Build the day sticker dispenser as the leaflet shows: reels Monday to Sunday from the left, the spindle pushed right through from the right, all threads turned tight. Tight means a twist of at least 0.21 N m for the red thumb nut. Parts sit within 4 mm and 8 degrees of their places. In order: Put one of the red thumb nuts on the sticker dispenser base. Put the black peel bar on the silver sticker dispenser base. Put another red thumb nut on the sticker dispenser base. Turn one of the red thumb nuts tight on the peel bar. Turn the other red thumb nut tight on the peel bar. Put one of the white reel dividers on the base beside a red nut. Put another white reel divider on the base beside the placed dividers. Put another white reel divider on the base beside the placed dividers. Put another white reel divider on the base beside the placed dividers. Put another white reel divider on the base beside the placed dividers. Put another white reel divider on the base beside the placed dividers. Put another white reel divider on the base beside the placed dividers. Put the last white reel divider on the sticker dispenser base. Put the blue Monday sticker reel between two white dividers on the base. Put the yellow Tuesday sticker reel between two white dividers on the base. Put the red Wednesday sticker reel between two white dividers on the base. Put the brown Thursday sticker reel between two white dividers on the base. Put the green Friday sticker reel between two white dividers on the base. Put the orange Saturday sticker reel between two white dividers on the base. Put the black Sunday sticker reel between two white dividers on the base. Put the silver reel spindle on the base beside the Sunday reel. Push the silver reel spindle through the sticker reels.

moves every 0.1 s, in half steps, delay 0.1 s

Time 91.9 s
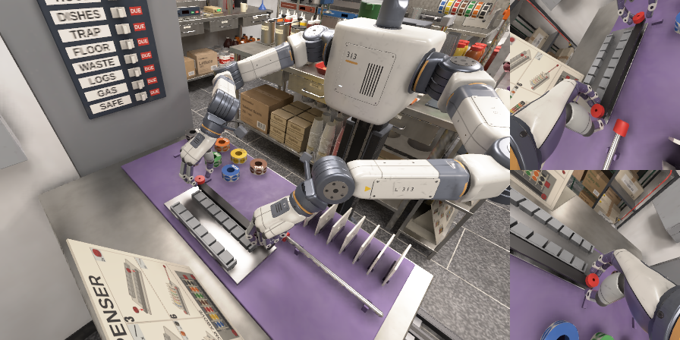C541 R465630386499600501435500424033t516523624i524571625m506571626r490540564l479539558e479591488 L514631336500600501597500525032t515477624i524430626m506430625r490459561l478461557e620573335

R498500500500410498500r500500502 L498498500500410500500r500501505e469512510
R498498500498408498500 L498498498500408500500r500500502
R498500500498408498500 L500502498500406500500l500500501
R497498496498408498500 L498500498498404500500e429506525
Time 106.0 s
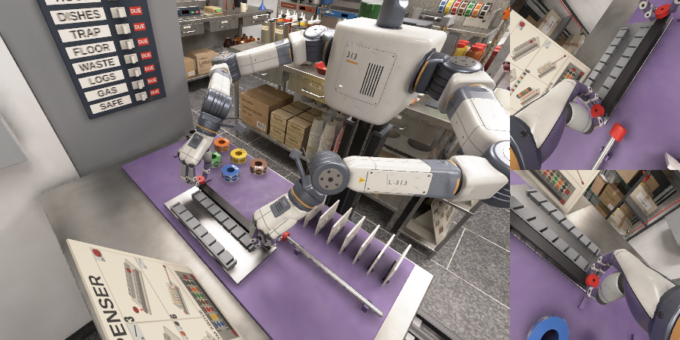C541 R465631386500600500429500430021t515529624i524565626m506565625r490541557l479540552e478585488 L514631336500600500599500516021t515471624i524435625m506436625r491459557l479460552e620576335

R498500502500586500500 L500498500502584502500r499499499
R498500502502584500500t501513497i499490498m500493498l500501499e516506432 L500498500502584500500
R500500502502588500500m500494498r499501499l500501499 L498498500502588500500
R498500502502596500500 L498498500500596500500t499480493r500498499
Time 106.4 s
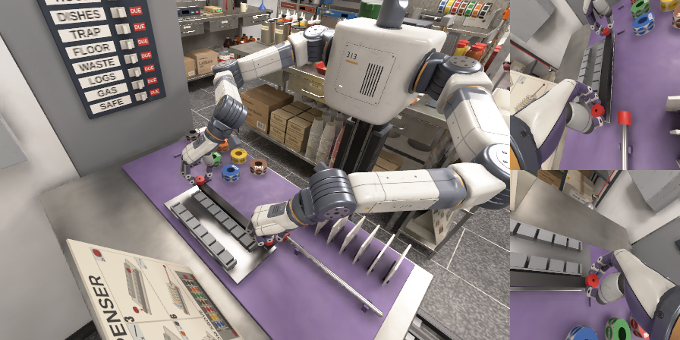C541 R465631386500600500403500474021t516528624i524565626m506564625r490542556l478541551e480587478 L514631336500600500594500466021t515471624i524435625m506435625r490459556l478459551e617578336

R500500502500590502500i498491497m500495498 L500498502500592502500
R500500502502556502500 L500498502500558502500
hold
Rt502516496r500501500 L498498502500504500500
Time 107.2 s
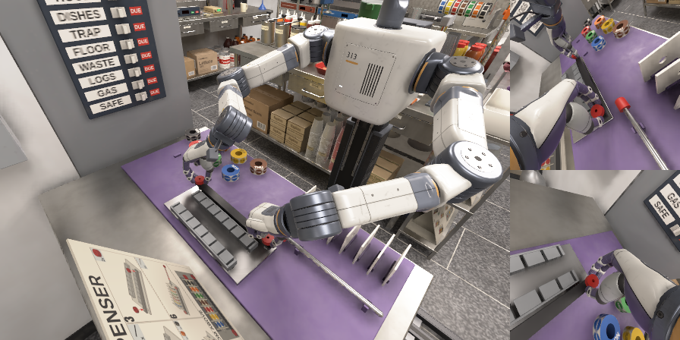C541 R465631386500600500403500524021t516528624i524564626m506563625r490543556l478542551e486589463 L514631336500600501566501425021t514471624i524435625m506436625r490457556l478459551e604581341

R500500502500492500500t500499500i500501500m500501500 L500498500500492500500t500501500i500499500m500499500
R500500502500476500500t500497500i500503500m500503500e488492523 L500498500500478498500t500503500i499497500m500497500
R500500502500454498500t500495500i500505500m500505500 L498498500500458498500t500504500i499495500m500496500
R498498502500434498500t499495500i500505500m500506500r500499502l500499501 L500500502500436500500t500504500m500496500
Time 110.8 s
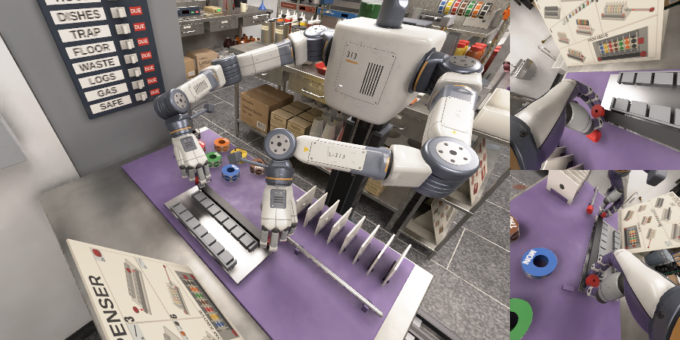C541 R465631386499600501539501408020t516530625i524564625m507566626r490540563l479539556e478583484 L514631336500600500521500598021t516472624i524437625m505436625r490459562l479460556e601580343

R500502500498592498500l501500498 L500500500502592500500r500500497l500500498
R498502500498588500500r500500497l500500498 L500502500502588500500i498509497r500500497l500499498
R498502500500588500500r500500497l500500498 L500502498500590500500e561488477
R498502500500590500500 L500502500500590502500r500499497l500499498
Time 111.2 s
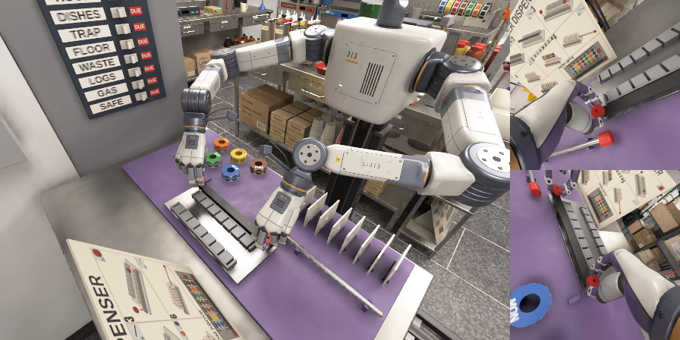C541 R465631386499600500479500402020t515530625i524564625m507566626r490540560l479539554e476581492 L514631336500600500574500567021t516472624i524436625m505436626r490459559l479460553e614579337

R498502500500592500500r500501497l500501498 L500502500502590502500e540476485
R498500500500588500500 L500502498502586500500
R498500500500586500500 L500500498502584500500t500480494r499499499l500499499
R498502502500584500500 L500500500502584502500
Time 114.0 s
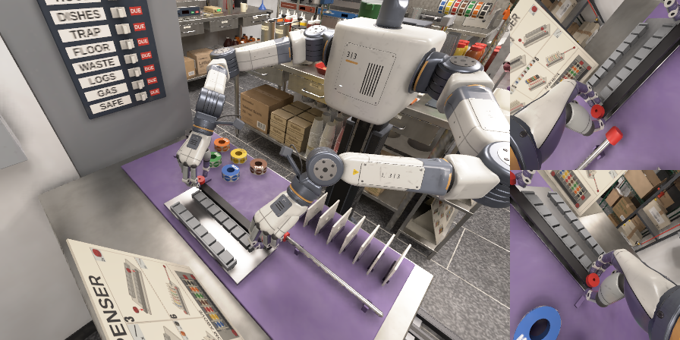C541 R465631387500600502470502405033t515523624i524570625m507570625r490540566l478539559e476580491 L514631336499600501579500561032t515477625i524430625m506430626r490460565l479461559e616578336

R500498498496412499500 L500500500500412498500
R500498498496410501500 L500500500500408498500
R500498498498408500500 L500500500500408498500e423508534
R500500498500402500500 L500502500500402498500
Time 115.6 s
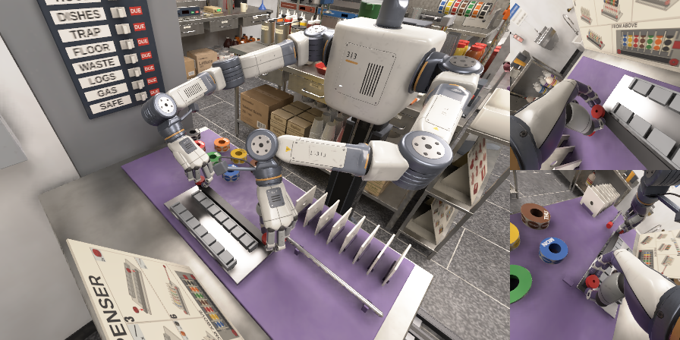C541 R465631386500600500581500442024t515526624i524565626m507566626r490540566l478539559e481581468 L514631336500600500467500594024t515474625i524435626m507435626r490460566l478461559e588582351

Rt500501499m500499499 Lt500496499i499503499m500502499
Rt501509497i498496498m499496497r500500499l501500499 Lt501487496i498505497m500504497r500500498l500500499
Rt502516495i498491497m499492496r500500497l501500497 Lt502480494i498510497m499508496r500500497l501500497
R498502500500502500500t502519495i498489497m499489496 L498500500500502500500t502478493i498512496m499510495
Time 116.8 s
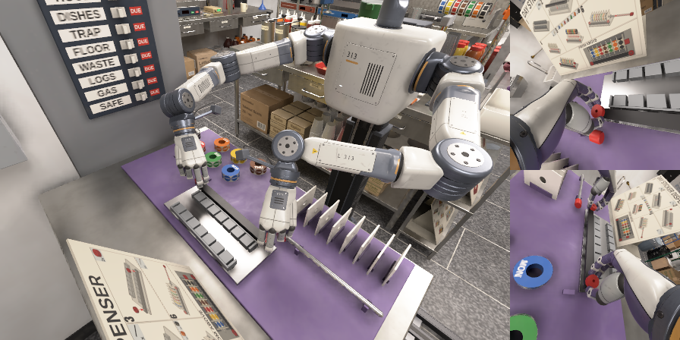C541 R465631386500600501523501403022t515528624i524564625m507565625r490540558l479540553e476581488 L514631336500600500537500593021t515472624i524435626m506436625r490460559l479460553e605580341

R498500500498588500500t502518495i498489497 L498500500502588502500
R498500500500588500500r499501499l500501499e499498514 L500500500500586502500r500499499l500499499e561488479
R498500502500588500500 L500500500500586500500
R498500502500588500500 L500500500500586500500e536474485
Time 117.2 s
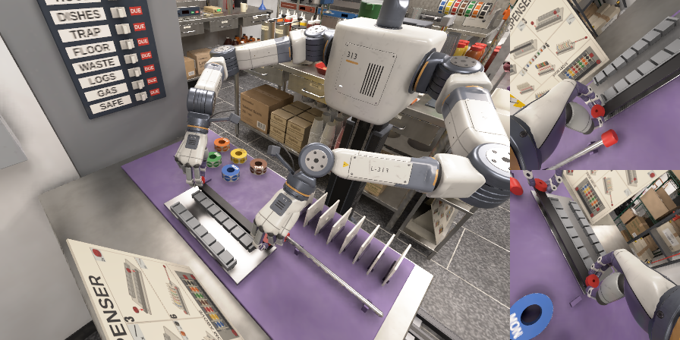C541 R465631386500600500464500407021t515528624i525564626m507565625r490542556l478542551e476580492 L514631336500600500583500556021t515472624i524436625m506436625r490459557l478459552e616578336

R498500502500586502500m499490496r500502499 L500500502502586500500r499499499l500499499
R498500500500586502500 L500500502502584502500
R498500500500584500500e509506450 L500500500502584502500
R498500502500584500500 L500500500500584502500
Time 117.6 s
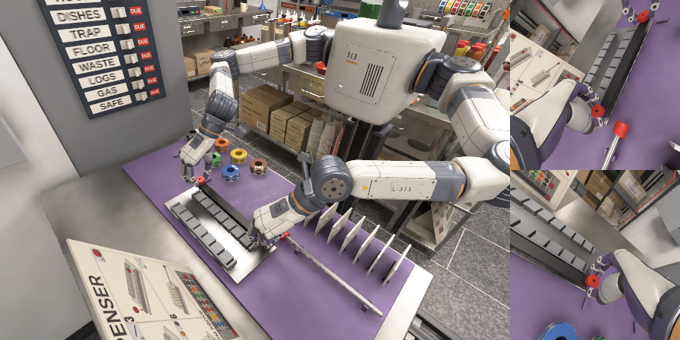C541 R465631386500600500418500442021t515528624i525564626m506565625r490543556l478542551e477582484 L514631336500600501600500501021t515472624i524436626m506436625r490458556l478458551e619576335

R498500502500584500500 L500500502500584500500
R500500502502590500500 L500500500500590500500
R498500502502598500500e529508415 L500500500500598500500
R500500502502588502500 L500500502500590502500
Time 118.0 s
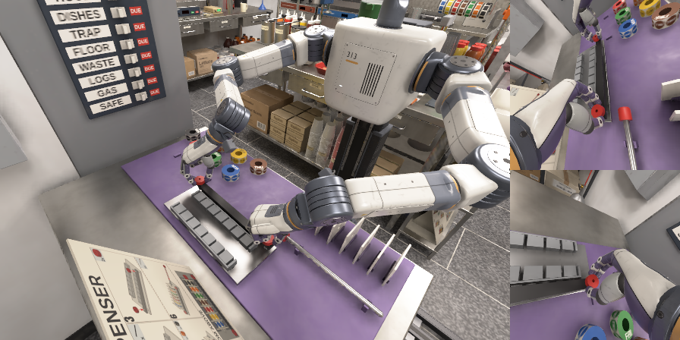C541 R465631386500600500400500500021t515528624i525564626m506564625r490543556l478542551e482584470 L514631336500600501582500443021t515472624i524435626m506436625r490458556l478458551e610580339

R500500502502554502500 L500498502500556502500
hold
R501500504500502500500
hold
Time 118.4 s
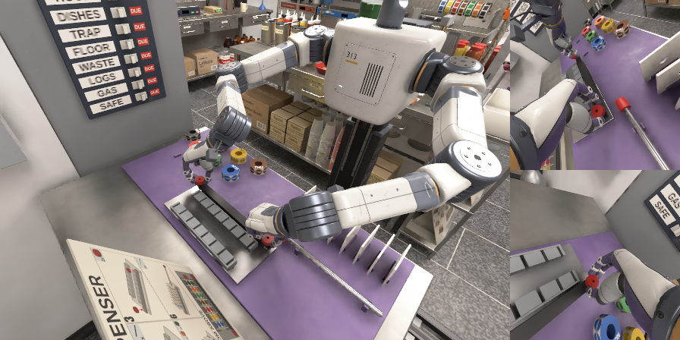C541 R465631386500600500403500524021t515528624i525564626m506564625r490543556l478542551e484585463 L514631336500600501566501425021t515472624i524436626m506436625r490458556l478458551e603580341

R500500502t502516495i498491497m500493497 Lt501482495i499510497m500507497r500499500
R500500502500496500500t501507498i499496499m500497499 L500498502500496500500t500493498i499504499m500503499
R500500502500490500500t500499500i500501500m500501500 L500500502500492500500t500501500i500499500m500499500r500501500
R500500502500474500500t500497500i500503500m500503500 L500500502500476500500t500503500i500497500m500497500r500501500
R500500502500454500500t499496500i500505500m500505500 L500500500500454500500t500504500i500495500m500495500
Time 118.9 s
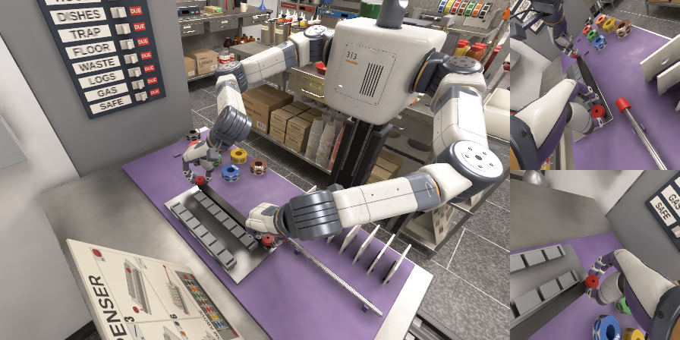C541 R465631386500600500402500520024t516526624i525565626m506565625r490543556l478542551e483585465 L513631336500600501569501428024t515474625i524435626m506435625r490458556l478458551e605580340

R500500502500434500500 L500500500500434498500t501504500i500495500m500494500r500500503l500502503
R500500500500422500500i500504500r500499501l500499501e474486570 L500500500498422500500m500496500r500501504l500501503
R502500500500416498500r500499502l500500503 L500498500498416500500t500501500r500501507l500501503
R500498500500414498500i499501500m500501500r500498506l501498505 L500500502500414502500t500499500l501501505
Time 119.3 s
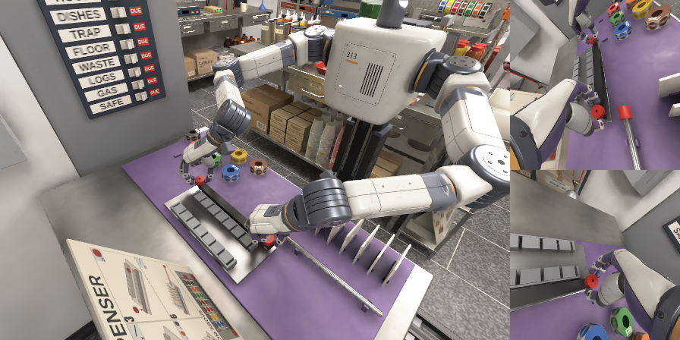C541 R465631386499600501403500475032t515523624i525570626m506569625r490543556l478541551e479583478 L513631336500600500594500466034t515478625i524430626m506430625r490459559l478459553e617579336

R500498500500414498500t500501500r500499504l500499503 L500500502502414502500r500500503e525490491
R500498500498416500500r500498506l501498505 L500500502500416500500r500500502
R500500500498412500500r500499505e489480551 L500500498500412500500r500500502l500500502
R500500500498408498500l501499503 L498500498500408500500r500500502
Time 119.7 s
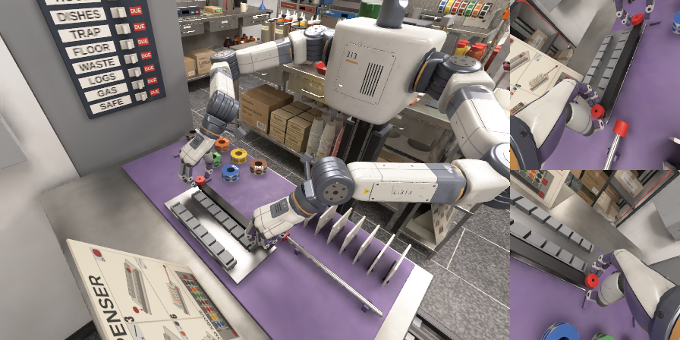C541 R465631386499600501434500425032t515523624i524570626m506570625r490541562l478539557e476580489 L514631336500600500597500523033t515477625i524429626m506430625r490460564l478460558e620577335

R498498498500408498500l500500502 L498500498500408500500r500500502
R498498498498412498500r500500501l500500501 L498500500500410500500
R498498498498416498500 L498500500500414498500l501501501
R500500498498416498500 L500500500500414498500e435504524
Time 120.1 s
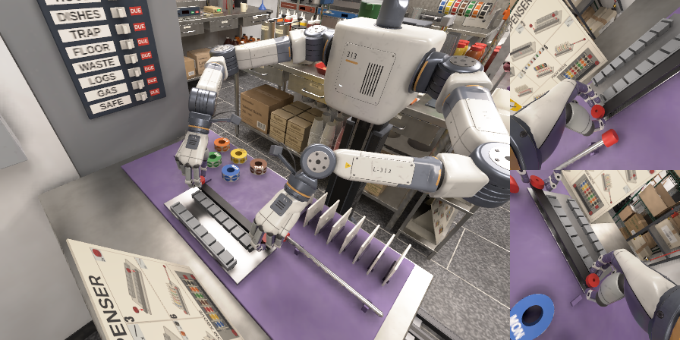C541 R465631386499600501489501401032t515524624i524570626m506570625r490540565l478539559e476579491 L513631336499600501566500575033t515477625i524429626m506430625r490460566l478460559e611579338

R502500498500412498500 L500500500500410498500
R500500500500408500500 L500500498500408498500
R500500500500398500500e516500412 L500502500500398498500
R500500498500392500500 L500502500500392498500
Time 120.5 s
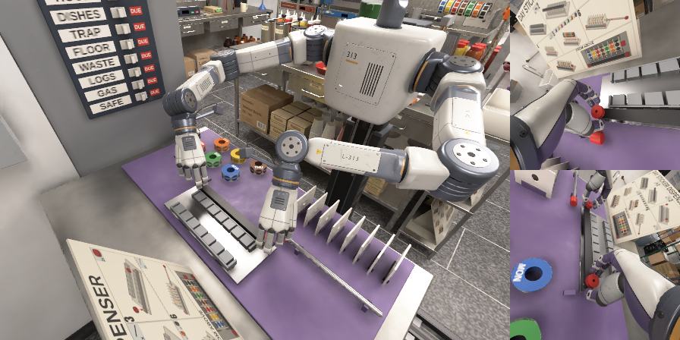C541 R465631387500600500548501412032t515524624i524570626m506570625r490540566l478539559e478581480 L513631336498600500511500599033t515477625i524429626m506430625r490460566l479461560e597581345

R502498498498420500500 L500500502499420496500
R502498500500462500500 L502502502501462496500
hold
hold
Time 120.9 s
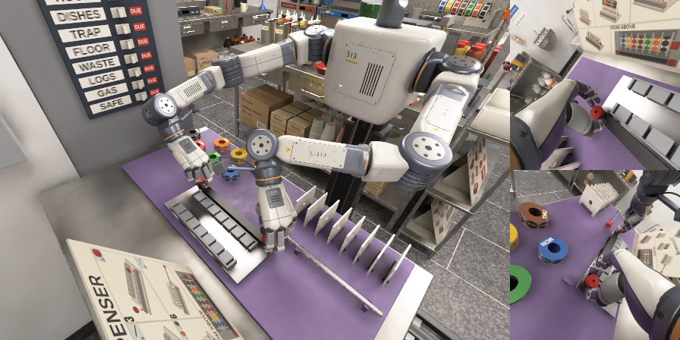C541 R465631386500600500581500442032t515524624i524570626m506570625r490540566l478539559e481580468 L513631336499600500467500594033t515477625i524429626m506429625r490460566l479461560e588582351

hold
Rt500510500i500489499m500490500 Lt500489500i500511500m500511500
R500504498t500504500i500497500m500498500 L500502500t500495499i499503499m500502499
Rt500502500i500496500m500498500 Lt500497500i499504500m500503500
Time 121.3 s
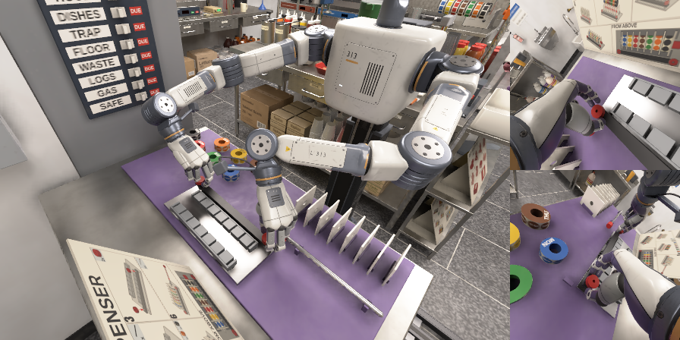C541 R465631386500600500581500442024t515527624i524566625m507567626r490540566l478539559e481580468 L513631336500600500467500594025t515474625i524434626m506434626r490460566l479461560e588582351

Rt500504499i500499500m500498499 Lt500495499i499503499m500503499
Rt501512497i499494498m500493498r500500498l500500498 Lt500488497i499508498m500507498r500500498l500500498
Rt502519495i499490497m499490497r500500497l501500497 Lt500484496i499510498m500509498r500500497
R500502500500502500500t502520494m499490497 L500500500500502500500m500508497l501500497
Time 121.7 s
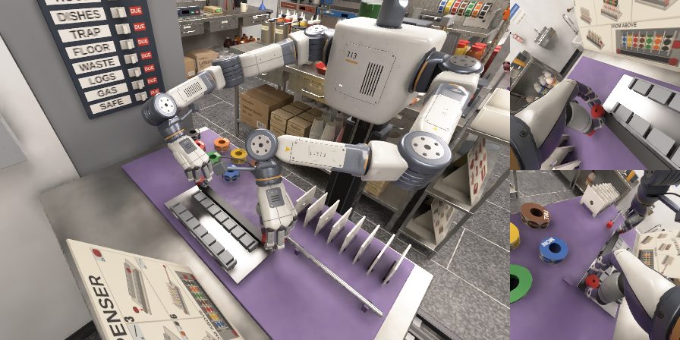C541 R465631386500600500581500442021t515528624i524564625m507565625r490540564l478539558e481580468 L514631336500600500467500594022t516472625i524436625m506435625r490460565l479461558e588582351

R500500500500506500500r500500497l501501497 L500500500500506500500i499508498r500500497l501499497
R500500500500518500500r500500497 L500500502500518500500r500500497
R500500500500536500500m500490496l501501498 L500500502500536500500l500500498e530492476
R500500500500560500500r500500497l500500498 L502500500500560500500r500500497l500500498
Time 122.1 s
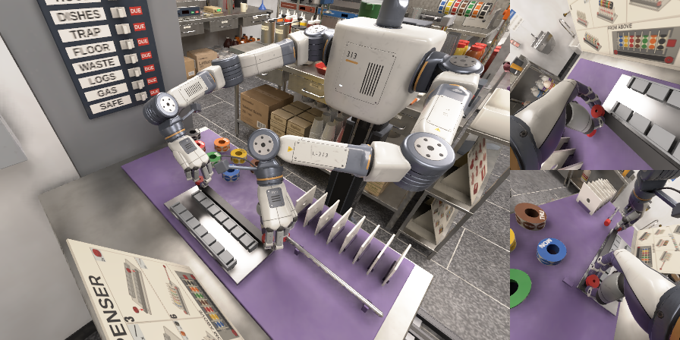C541 R465631386500600500573500432021t515529624i524563625m506565625r490540561l479540555e480581473 L514631336500600500479500598022t516472625i524436626m507435625r490460561l479460555e591582349

R498502500500582500500e479498585 L502500500500582500500t500484495l500500498
R498502500498594500500r500501497l500500498 L502500500502594500500t500482495i499508498m499508497r500499497l500499498
R498500500498594500500 L500500500502594502500t500481494i499509498m499509497l500499498e580488459
R498500500498590500500 L500502500500590502500t500479493i499511497m499510496r500499498l500499498
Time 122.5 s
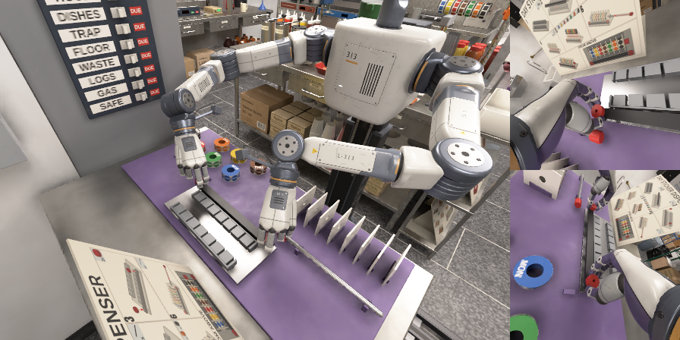C541 R465631386500600500523500403021t515529624i524564625m507565625r490541558l479540553e476579488 L514631336500600500537500593021t516472625i524436626m506435625r490459558l479460553e605580341

R498502500500584500500t501519494i498491497r500501499l500501499 L500502500500584502500r500499498
R498502500500584500500e499498514 L500502500500584500500l500499499
R498502500500586500500 L500500498502584500500i498510497r500499499
R498500500500586500500r499501499l500501499 L500500500502584500500e538474485
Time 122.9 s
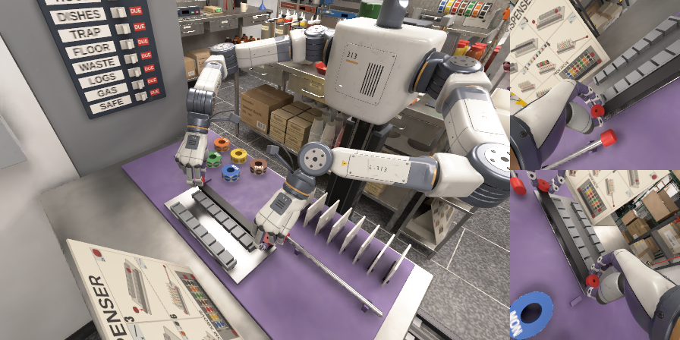C541 R465631386500600500466500406021t515529624i524564625m507566625r490542557l478541552e476578492 L514631336500600500582500558021t515471624i525436626m506435625r490458556l478458551e616578336

R498500500500584500500 L500502500502584500500
R498500502500582500500 L500502500500582502500m500511496r499499499
R498500502500582500500e507506452 L500500498500580502500
R498500502500582500500 L500500498502582502500
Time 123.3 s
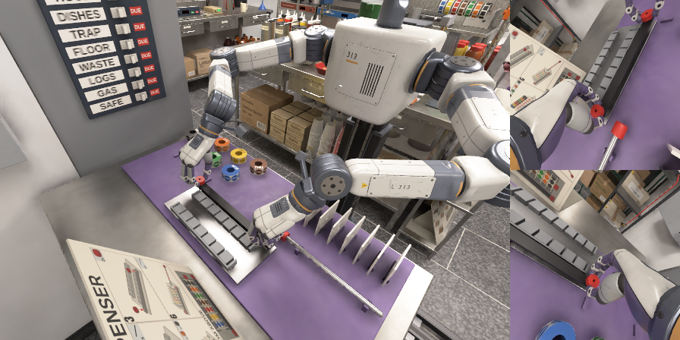C541 R465631386500600500421500439021t515529624i524564625m507566625r490542556l478542551e477580485 L514631336500600500600500505021t515471624i524436626m506435625r490457556l478458551e620576335

R498500502500582500500 L500500500502582500500
R498500502500584500500 L498500500500584500500
R498500502502594500500e526508420 L498500500500592500500
R498500502502596500500 L498500500500598502500
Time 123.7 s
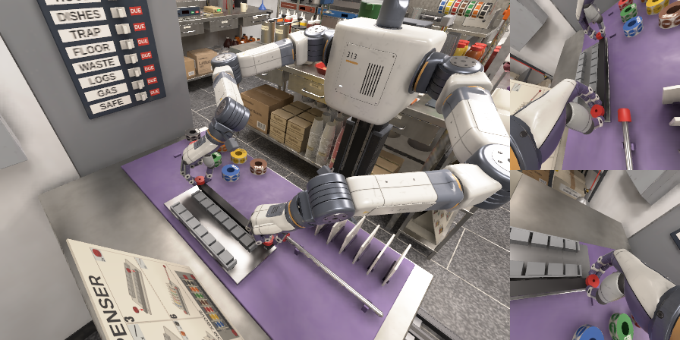C541 R465631386500600499400500493021t516529624i524564625m507566625r490542556l478542551e480582471 L514631336500600500586500449021t515471624i524437626m506435625r490457556l478458551e612580338

R498500502502568502500 L498500502502570502500
R501500504502532502500 L498500502500534500500
R501500504
hold
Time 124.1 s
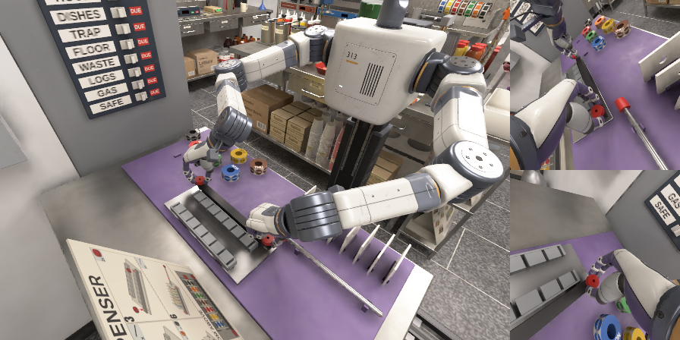C541 R465631386499600500403499524021t516529624i524564625m507565625r490542556l478542551e484583463 L514631336499600501566501425021t515472624i524437626m506436625r490457556l478458551e604580341

hold
R499500504500494498500t500511497i499495499m500494498 L498500502500494498500t500488497i499505498m500506498
R499500504500488498500t500501500i500499500m500499500 L498500502500488498500t500499500i500501500m500501500
R499500504500470500500t500498500i500502500m500502500 L500500502500470500500t500502500i500498500m500498500
R500500502500450500500t499497500i500504500m500504500 L500500500498450500500t500503500i500495500m500496500
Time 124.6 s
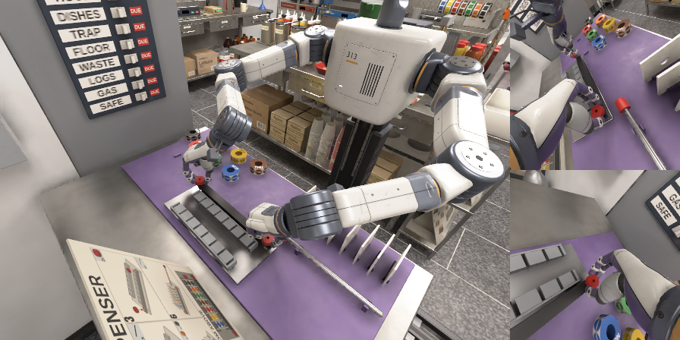C541 R465631386500600500402500520023t517527624i524564625m507566625r490542556l478542551e483583465 L514631336500600501570500428023t515474625i525437626m507435625r490457556l478458551e606580340

R500500502500430500500t499497500i500504500m500505500e473486566 L500500500500432500500t501504500i500492500m500494500r500501502l500501501
R500500502500418500500i500503500m500503500 L500500500500420500500m500494500r500501504l501502503
R500500500500410500500 L500500500500414500500t500501500i499497500m500498500l501502506
R502500500500410498500t499499500i500501500r500499502l500499501 L500500502500414500500r500501506l501502504
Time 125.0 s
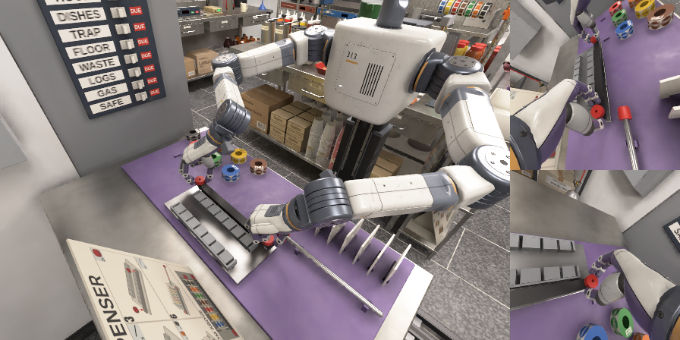C541 R465631386499600501404500473030t516524624i524569625m507570625r490542556l478542551e478581478 L514631336500600500595500469034t515478625i525429626m507429625r490458558l478460553e617579336

R502500500500412498500i500501500r501497503l500500503e484486570 L500498502500416500500l500500502
R502500500498412498500r500499506l500499503 L500500500500414500500r500500503l500500502e506492497
R502498500498408500500r500499504l501498506e489476553 L498500498500410500500r500500502
R502500500498404498500r500500503 L498500500500408500500r500500502
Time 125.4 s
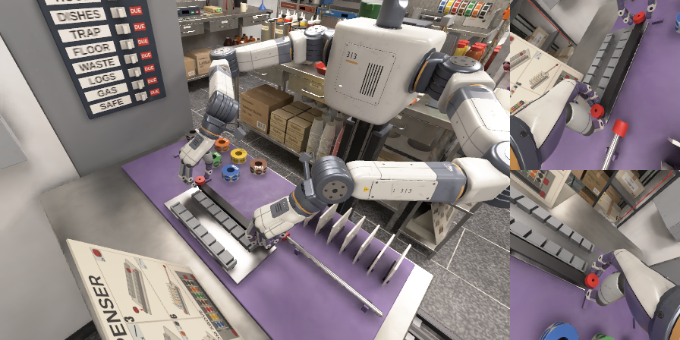C541 R465631386500600501435501424031t516523624i524570625m507570625r490540560l478541554e476578489 L514631336500600501597500526033t515477625i524429626m507430625r490459563l478461557e619577335

R500496498498406498500i500501500r500500502l500500503 L498498500498408500500l501500502
R500498498498410498500r500500502l500500502 L500500500498410500500r500500502
R500496498496412501500r500500502 L498500498500414500500
R502498498496412501500r500500502 L500502498500414498500r500501501l500500501
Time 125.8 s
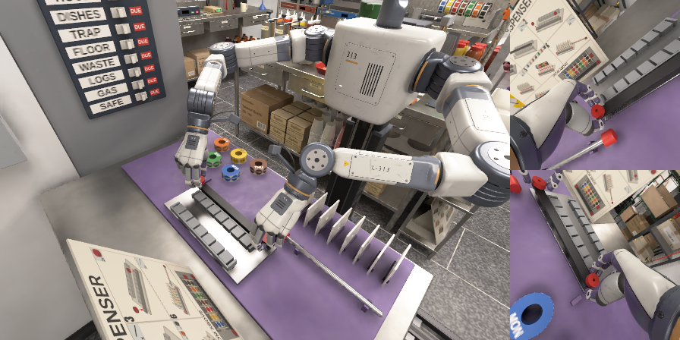C541 R465631387500600502492502400032t516523624i524570625m507570625r490540563l478540558e476577491 L514631336499600500564501577033t515477625i523429626m507430625r490459566l479461559e611579338

R500498498498412498500r500500502l501500501 L500502500500410498500e427504532
R500500498500408498500r500500502 L500502500500406498500
R498500498500396500500 L500500500500396498500
R502502500500396500500 L500502500502396498500
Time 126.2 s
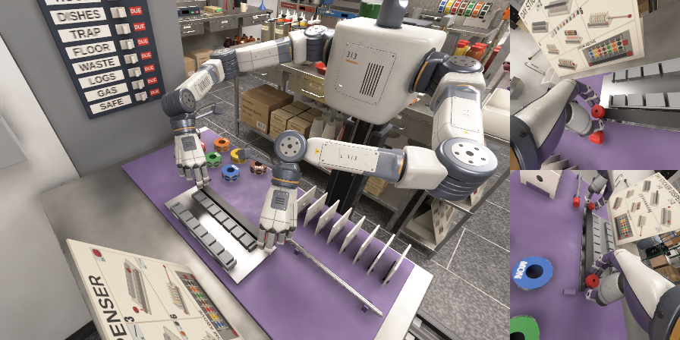C541 R465631386500600500551500414032t515523624i524571625m507570625r490540566l479539559e478580478 L513631336498600500507500600033t515477625i523429625m507430625r490460566l478461560e596581345

R502500500498430500500 L500502502502430498500
R502498500500472500500 L503502504501470496500
hold
hold
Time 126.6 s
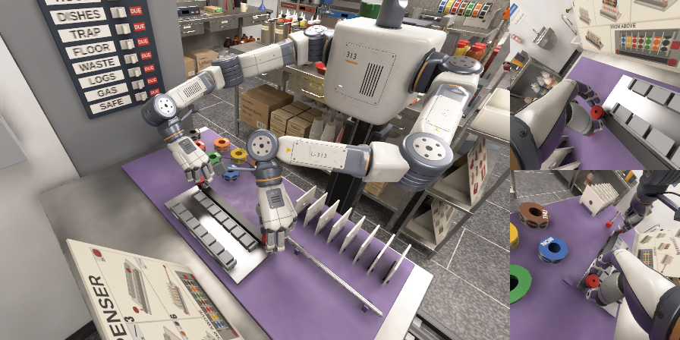C541 R465631386501600500581499442032t515523624i524571625m507570625r490540566l479539560e481580468 L514631336500600500467500594033t515477625i523429625m507430625r490460566l478461560e588582351

Rt500502500i500499500m500499500 Lt500498500i500502500m500501500
R498502498t500511500i500489500m500489500 L499502496500500500500t500489500i500511500m500511500
R496502501t500506499i499498500m500498500r500500499 Lt500494498i500503499m500503499r500500499l500500499
R498500500500502500500t499500500i499496500m500497500r500501500 L502500498500504500500t500496500i500504500m500504500r500499500l501500500
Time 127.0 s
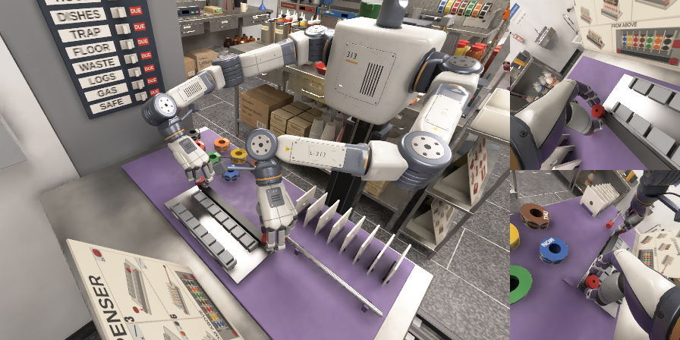C541 R465631386500600500581500441024t516527625i524566626m507566626r490540566l479539560e481580468 L514631336500600500467500594024t515473625i524434626m507434626r490460566l478461560e588582351

R498502502500510500500t500506498i499497499m499496498 L500500500500512500500t501492498i500503499m500502499r500500499
R500500500500530500500t501513497i499492498m499491497r500500498l500500498 L500500500500530500500t501485496i499508498m499507498r500500497l501500498e527488479
R500500500500550502500t502521494i499489497m499489496r500500497 L500500500500550500500t502478493i499511497m499509496r500500497
R498500500500574502500t502521494m500489496l501500497 L500500500500574500500r500500497l501500497
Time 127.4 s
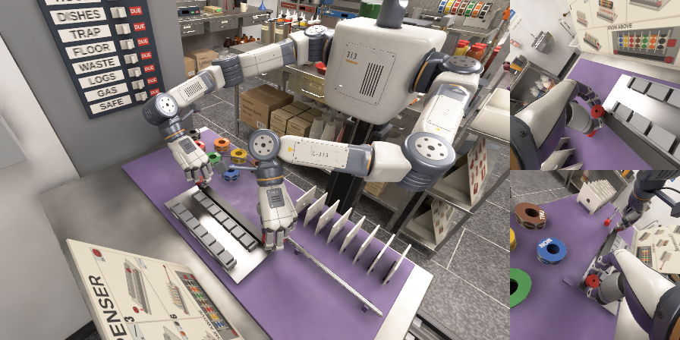C541 R465631386500600500573500431022t515528624i524565625m506565625r490541565l479540559e479581474 L514631336500600500480500598022t516472624i524435625m506435625r490460564l479461558e592580348

R498500500500590500500r500500497e482496589 L500500498500590500500t501479493m500509496r500500497l501500497
R500500502498596500500i498489497r500500497l501500498 L502500498500594502500i498510497m500509497
R500500500498592500500l500500498 L502500498502590502500r500500497l500500498
R500500500498586500500r500500497l500500498 L500500498502586500500r500500497l500500498
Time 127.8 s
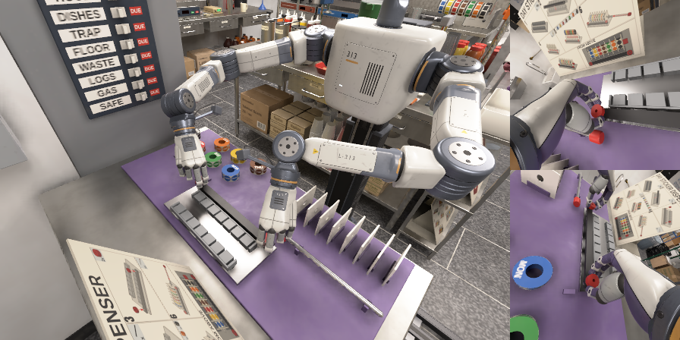C541 R465631386500600501522501402021t515529624i524565625m507565625r490540561l479540556e476579489 L514631336500600500538500593021t516471624i524436625m506435625r490460561l479461555e607579340

R498500500498584500500 L500500498500586500500e563490476
R498500502500584500500t503520494r500501497l500500498 L500500498500586502500t500480494r500499497l500499498
R498500500500584500500 L500500498500584502500e546482483
R498500500500584500500t503519494r500501498l500501498 L500500498502584500500
